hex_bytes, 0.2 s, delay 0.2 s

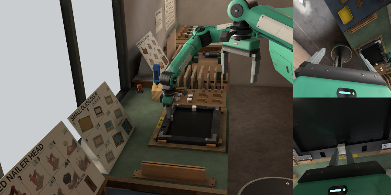R 78 769 1485, 0 100 1, -23 1 -97, 23. L 280 355 948, 1 100 0, -56 0 83, 110. Base. Camera 821, -2 41 91, 100 6 0

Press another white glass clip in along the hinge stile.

7F6802843800800800FFF800800800800800800000800800800
